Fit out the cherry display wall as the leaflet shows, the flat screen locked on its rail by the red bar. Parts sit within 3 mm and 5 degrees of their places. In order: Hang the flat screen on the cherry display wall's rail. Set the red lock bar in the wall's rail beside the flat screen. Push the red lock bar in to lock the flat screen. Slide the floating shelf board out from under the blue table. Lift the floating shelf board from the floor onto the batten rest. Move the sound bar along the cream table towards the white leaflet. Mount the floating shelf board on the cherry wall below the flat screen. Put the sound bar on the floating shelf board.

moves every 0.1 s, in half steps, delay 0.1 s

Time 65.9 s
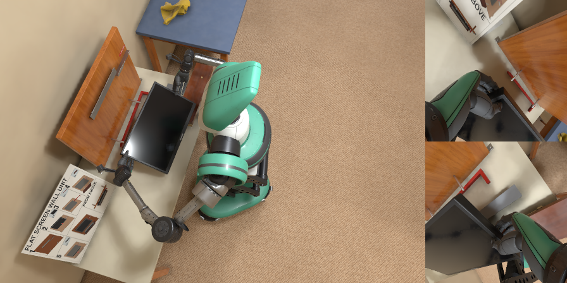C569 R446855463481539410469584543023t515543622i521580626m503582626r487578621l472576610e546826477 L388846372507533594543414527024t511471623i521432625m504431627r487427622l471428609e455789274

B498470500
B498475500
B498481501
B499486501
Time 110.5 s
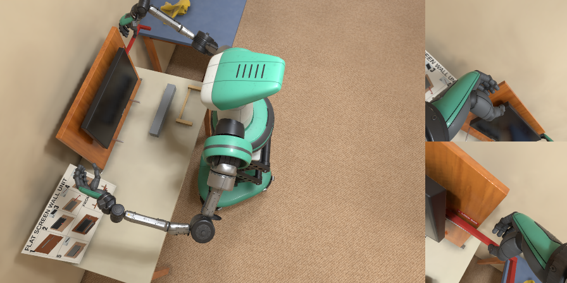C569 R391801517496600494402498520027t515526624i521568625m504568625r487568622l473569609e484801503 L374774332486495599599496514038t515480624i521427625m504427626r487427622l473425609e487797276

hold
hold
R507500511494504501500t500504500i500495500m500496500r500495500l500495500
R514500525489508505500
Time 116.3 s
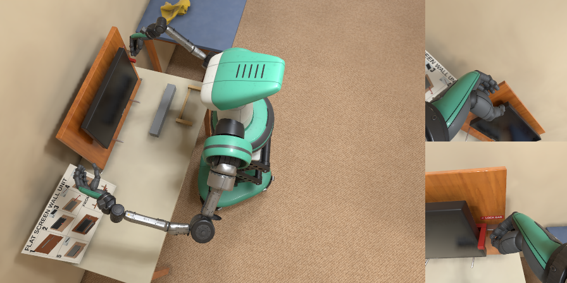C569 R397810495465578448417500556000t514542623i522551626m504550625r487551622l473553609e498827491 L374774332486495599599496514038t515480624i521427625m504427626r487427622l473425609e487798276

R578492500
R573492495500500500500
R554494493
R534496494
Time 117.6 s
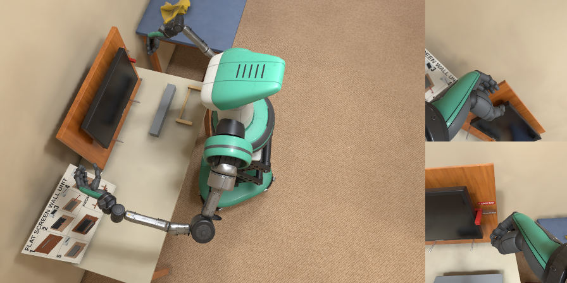C569 R417809494465578448417501556000t514542623i522551626m504550625r487551622l473553609e514832490 L375775332486495599599495514038t515480624i521427625m504427626r487427622l473425609e489798275

B446505493
B440506492
Ri500498499 B436507491
B435507491
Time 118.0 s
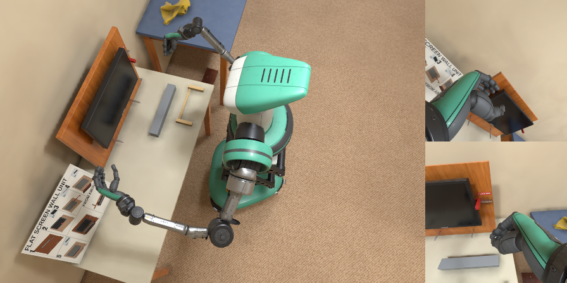C569 R442808492464578449418500558000t514542623i522551626m504550625r487551622l473553609e537832486 L397774330488495599599496512038t515480624i521427625m504427626r487427622l473425609e508798271

B438506491
Ri500498500 B443506492
B450505493
Ri499497499 B460504494
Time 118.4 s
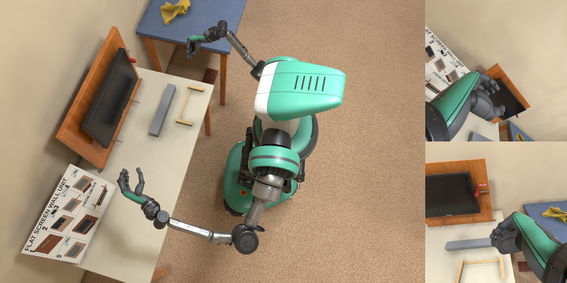C569 R468808488462578450420500560000t514542623i522551625m504550625r487551622l473553609e565832479 L419774327490495599599496510038t515480624i521427625m504427626r487427622l473425609e530798265

Ri499497499 B472502496
B485501498
hold
hold
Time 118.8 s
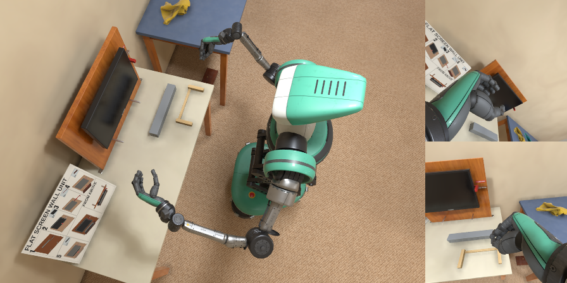C569 R485807485461578450421500561000t514542623i522551626m504550625r487551622l473553609e579832476 L434774325492495600600496508038t515480624i521427625m504427626r487427622l473425609e541797262

hold
hold
hold
R504502501498502501500t501500500i500499500m499500500r500501500l499501500 L506496505505500496500t500504500i500496500m500496499r500496500l500496500
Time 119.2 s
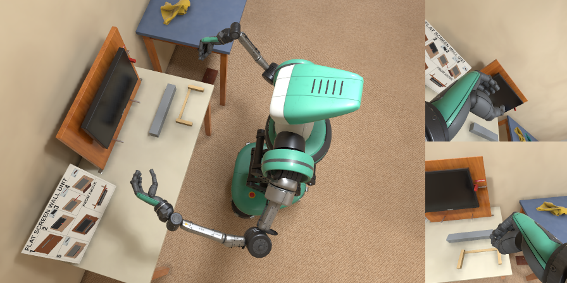C569 R483808485462578450421500561000t514542623i522551626m504550625r487551622l473553609e578832476 L432775326492495600600496508038t515480624i521427625m504427626r487427622l473425609e541798263

R502508501496504499500t500486503i501514503m499514504r499513503l497512502 L503498511512500490500t500509500i500491500m500490499r500490500l501494500
R504516505491508498500t500464503i503538502m499535504r499537504l496533501 L504500522521498481500t500514500i500486500m500485500r500486500l500486500
R506522506487510500500t501449500i500552499m501553500r500549500l498543496 L507500529532498474500t500517500i500483500m500483500r500484500l500484498
R511528507483514499500t501459497i498541496m501541497r501537498l501533494 L510502534540498467500t500518500i500483500m500483500r500484499l499484496
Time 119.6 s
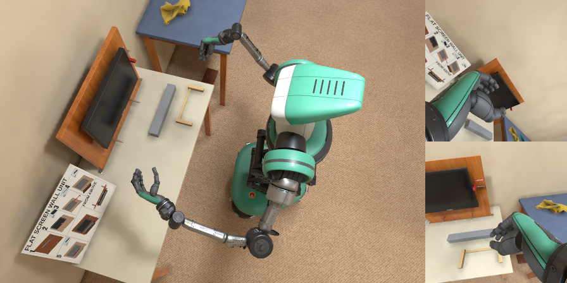C569 R484810486461576449422502563020t514529626i523564629m503564629r486565625l469566612e579833474 L433774328491487599599488508054t515487624i521419625m504418625r487418622l473417610e542797262

R511532509483516499500i498524495r502519497 L510506534545496461500t501517500i500485500m500483500r500483499l500487494
R512534511482516497500i499509497m500508497r501510497l503509495 L509514531545494457500t501514499i500490500m500487500r500489500l499490495
R512534511482516497500m500503499r500506498l502507496 L508520525545494457500i500494499m500492500r500493500
R512536511484516496500 L506528521545492457500t500503499i500496499r500496500l499496498
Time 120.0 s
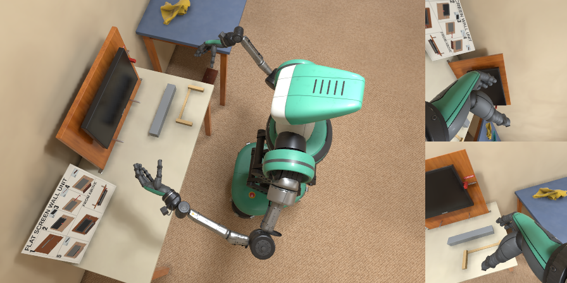C569 R486816487456570444430511570096t515489623i521605625m504605626r488603623l471598606e583836469 L434774334481462590592460503096t515509624i521398625m504397625r487397621l473399604e544796261

R512536511484516496500 L505534517543492456500i500497499
R514534510484516496500 L505538511542490454500
R514536510484516496500 L506542506542490454500
R514536510486516496500 L507550504540488454500
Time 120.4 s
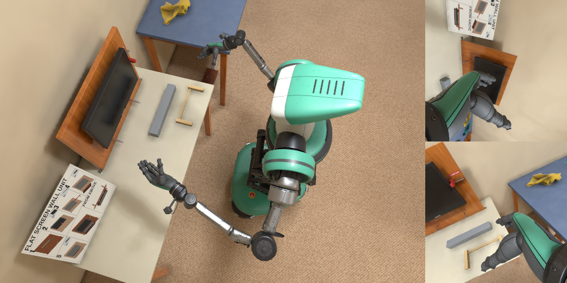C569 R489823490450564442439522576096t515488623i521603625m504607625r487607621l473603603e586839464 L435780337460445573574434491096t515512623i521394624m504394625r487394622l472396602e546793259

R516538510486514496500 L507554502538486453500
R516538510486514496500 L510558497538484453500
R516540512486516494500 L511560495538482453500
R516540512486516494500 L514568492536480454500e508502498
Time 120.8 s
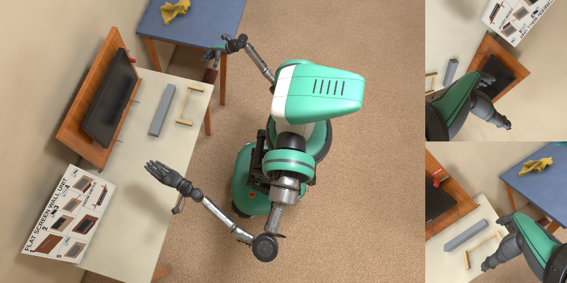C569 R492831492446559441448531579096t515488623i521603625m504607625r487607621l473603603e589842459 L435791337434444551550417475096t515512623i521394624m504394625r487394622l472396602e547791258

R517540509488516493500 L516570491534478454500
R517542509488514493500 L520572490534478454500
R517542509488514495500e526502488 L523572487534476454500
R519544509488516493500e537498497 L528574483534472454500
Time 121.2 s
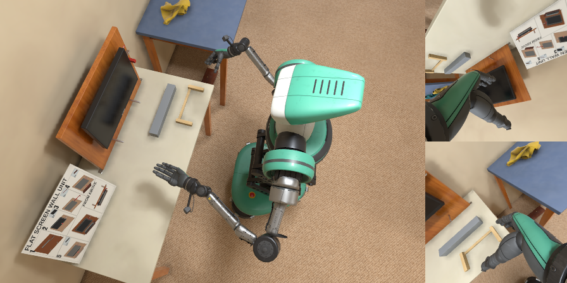C569 R495839494442556441459541581096t515488623i521603625m504607625r487607621l473603603e592843454 L438807334412461527526413458096t515512623i521394624m504394625r487394622l472396602e549791258

R521544508488516493500e534500496 L530576482532470455500
R521546506488514493500e532498496 L534576481532470455500
R521546506489514493500e534496500 L538578480530468455500
R521546506489514491500e528496496 L542574479528466456500
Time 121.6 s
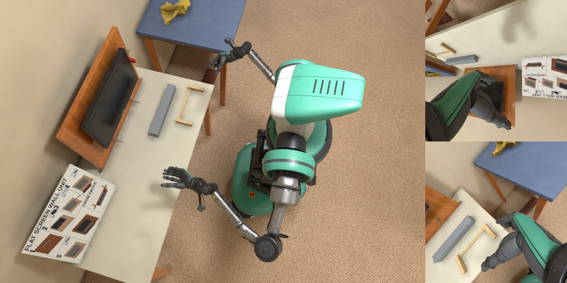C569 R498848496438554443468549581096t515488623i521603625m504607625r487607621l473603603e599843453 L442822330401485504510418443096t515512623i521394624m504394625r487394622l472396602e550793258

R523548506489514491500e519500488 L544574478528464456500
R522550504489514491500e524498491 L545570476527460458500
R523552501489514491500e531496499 L547570477525458459500
R523552501489514493500e526496496 L549568477524458461500
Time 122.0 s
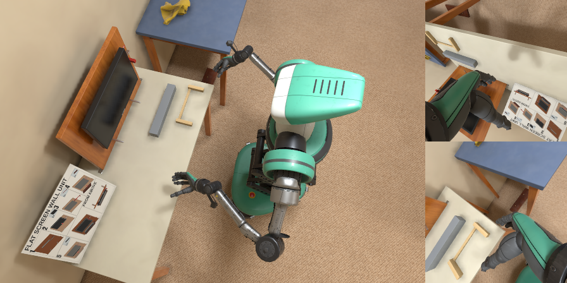C569 R503859497435553445481559579096t515488623i521603625m504607625r487607621l473603603e604842452 L453841324406523476502432427096t515512623i521394624m504394625r487394622l472396602e552796258

R523552501489514491500 L551564476524456461500
R523552499491512490500e516498491 L551560476522454464500
R524554495491512490500e526492503 L549558477521452464500
R524554495491510490500e524492503 L547554477521450466500
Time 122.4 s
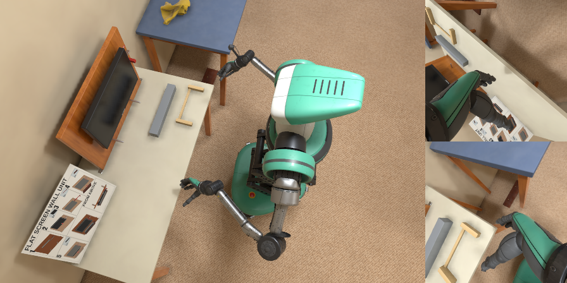C569 R508870497433553448493565575096t515488623i521603625m504607625r487607621l473603603e608842450 L464856318427553456510444417096t515512623i521394624m504394625r487394622l472396602e555802259

R523554493490510488500e513498494 L548550479519448467500
R523556493490510488500e505502488 L546548480518448469500
R522556489490510488500e512496498 L540544481516448470500e515538521
R521556487491508490500e519490509 L537540483515446473500
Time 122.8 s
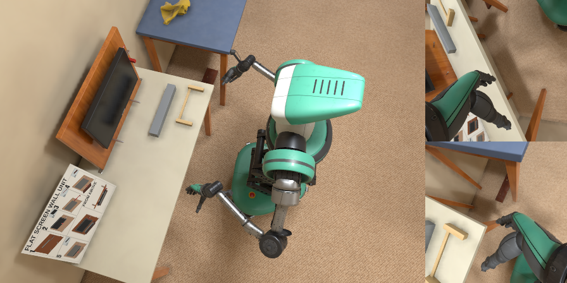C569 R512880496433554449502570571096t515488623i521603625m504607625r487607621l473603603e612841450 L474866314457572445525451416096t515512623i521394624m504394625r487394622l472396602e558808262

R521556487493506490500e514494506 L533538486515444474500
R521556487492506488500 L529538485515444474500
R521554485492506488500 L525536486514444477500
R519554482492504488500 L519534486512444478500
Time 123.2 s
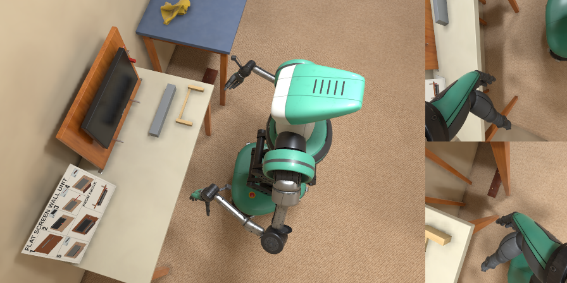C569 R518894493435556449513574566096t515488623i521603625m504607625r487607621l473603603e614840450 L484877310500584446550454427096t515512623i521394624m504394625r487394622l472396602e560816267

R517554480495502489500 L517536488513442479500
R516554478495502489500 L512534490513442479500
R516554478495502489500 L510534491513442479500
R516552476494500487500 L505534490511442482500
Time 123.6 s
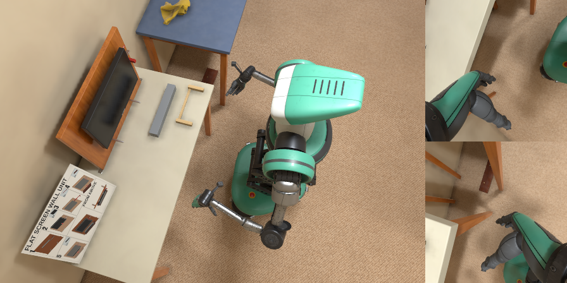C569 R522905489439559448520576562096t515488623i521603625m504607625r487607621l473603603e613841448 L489885308533586462569450448096t515512623i521394624m504394625r487394622l472396602e561822272

R516550476494498487500e498498509 L503536491511442482500
R515548474495498489500e499498511 L502538493511442482500
R516548476497498489500 L500540494511440482500
R513546475497496489500 L500542494509440483500
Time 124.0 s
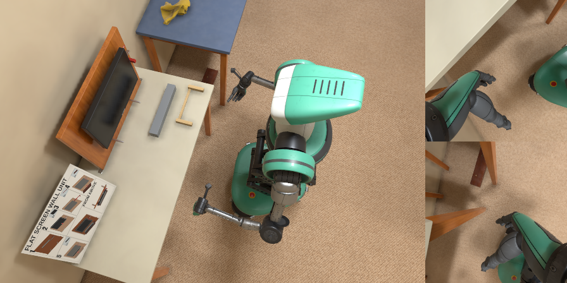C569 R525915485443561445526577559096t515488623i521603625m504607625r487607621l473603603e613841449 L491891307554583485578444471096t515512623i521394624m504394625r487394622l472396602e561828278

R513544475497494489500 L500542494509442483500
R513544473497494489500 L501546496511442482500
R513544475497494489500 L504550499511442482500
R515542474497492490500 L507552502511442480500
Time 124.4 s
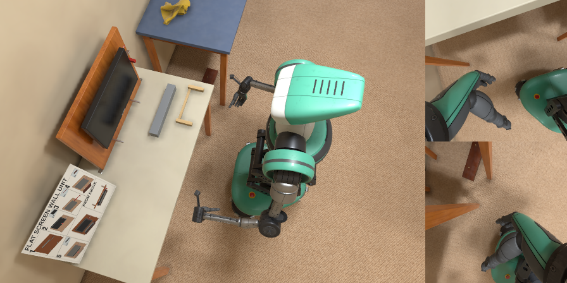C569 R528926479451564441531576558096t515488623i521603625m504607625r487607621l473603603e610842449 L491901307565573522574433503096t515512623i521394624m504394625r487394622l472396602e560833284

R516540476499492490500 L510554505512444478500
R515538474498490488500 L515558508512444478500
R514538477498490488500 L520560511511444476500
R516536478499490490500 L529564518511444474500
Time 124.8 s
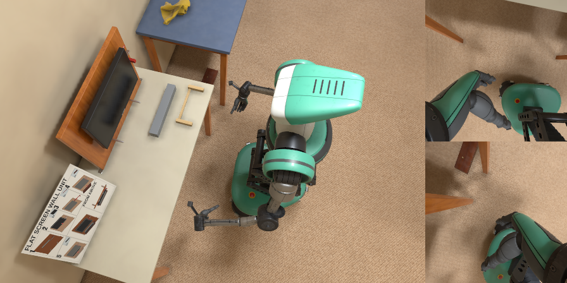C569 R532935473460567437533574558096t515488623i521603625m504607625r487607621l473603603e607843448 L493912310560558555556420524096t515512623i521394624m504394625r487394622l472396602e558836291

R518536478499490490500 L533566526510446472500
R519534480499488490500 L540568534512448469500
R518532484499488490500 L546568542512450469500
R517530487499488490500 L549564546510454470500
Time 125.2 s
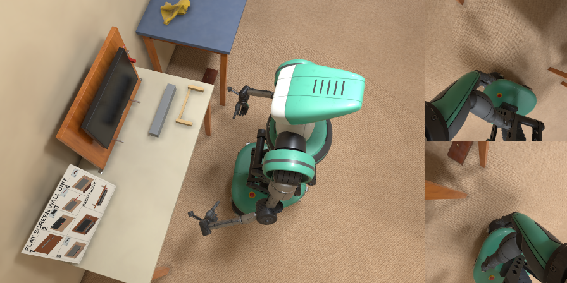C569 R536943468470569434534573560096t515488623i521603625m504607625r487607621l473603603e603843449 L499925316543541580526409533096t515512623i521394624m504394625r487394622l472396602e557840298

R515524487500490492500 L545554545508462472500
R512516492500492494500 L533538534507474481500
R507510496501494496500 L522524523505484488500
R504504499 L511512509502492493500
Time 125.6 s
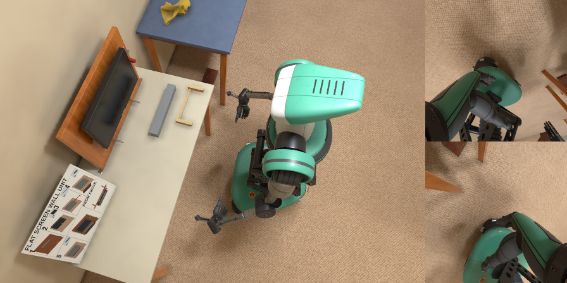C569 R539948466479570432534571562096t515488623i521603625m504607625r487607621l473603603e600844450 L507936325527529592500405530096t515512623i521394624m504394625r487394622l472396602e557842304

hold
R500500500 L500498500
L500498500
hold
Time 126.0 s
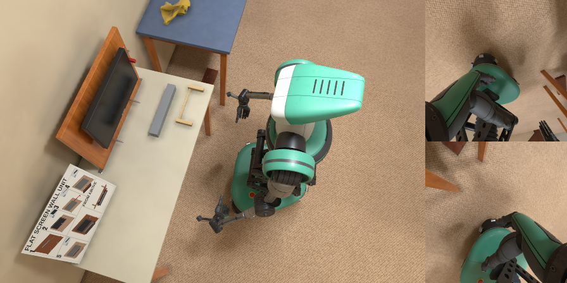C569 R540949466481570432534570563096t515488623i521603625m504607625r487607621l473603603e600844450 L509938327523526594494404528096t515512623i521394624m504394625r487394622l472396602e556842305

Rt513495499i501509497m500511498r499509497l498505497
Rt516487494i501507497m500516495r498515494l496504497
Rt516487494i502507498m500516495r498515493l496504497
Rt515491494i501507497m500515493r498515492l497504497
